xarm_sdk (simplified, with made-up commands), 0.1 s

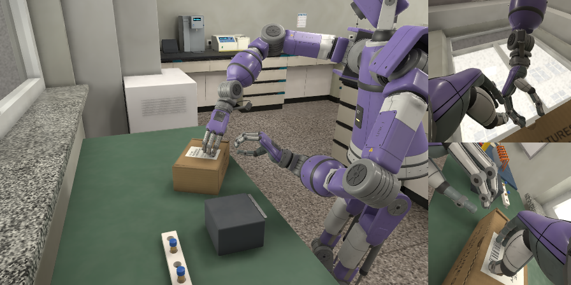R 527 7 1005, 22 -3 -97, 23 97 2, 39, tips 15 20 124, 21 74 125, 4 74 125, -13 74 121. L 441 50 1035, 96 -13 -26, -26 4 -97, 18, tips 15 -31 124, 21 -63 125, 4 -63 125, -13 -64 121. Base. Camera 488 1001 1455, 4 -92 -39, -100 -4 -1
right.set_servo_cartesian([526.8, 6.9, 1004.8, 178.7, 13.0, 166.3])
right.set_gripper_position(346)
right.move_thumb(14.7, 19.8, 124.1)
right.move_index(21.0, 73.7, 125.0)
right.move_middle(3.6, 73.9, 125.2)
right.move_ring(-12.9, 74.3, 121.1)
left.set_servo_cartesian([441.3, 49.7, 1034.8, -105.2, 0.0, -97.9])
left.set_gripper_position(155)
left.move_thumb(14.7, -30.5, 124.3)
left.move_index(20.9, -62.8, 125.0)
left.move_middle(3.7, -63.2, 125.0)
left.move_ring(-13.0, -63.8, 121.1)
base.move(0.0, 0.0, 0.0)

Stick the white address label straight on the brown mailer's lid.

right.set_servo_cartesian([525.9, 3.2, 1014.6, 178.8, 13.0, 166.4])
right.set_gripper_position(529)
right.move_thumb(15.5, 9.6, 124.2)
right.move_index(21.0, 84.3, 125.0)
right.move_middle(3.7, 81.6, 125.2)
right.move_ring(-12.9, 81.9, 121.1)
left.set_servo_cartesian([439.3, 57.4, 1036.4, -107.5, -0.2, -98.2])
left.set_gripper_position(392)
left.move_thumb(14.8, -14.7, 124.3)
left.move_index(20.9, -78.6, 125.1)
left.move_middle(3.7, -78.5, 125.0)
left.move_ring(-12.5, -78.6, 121.6)
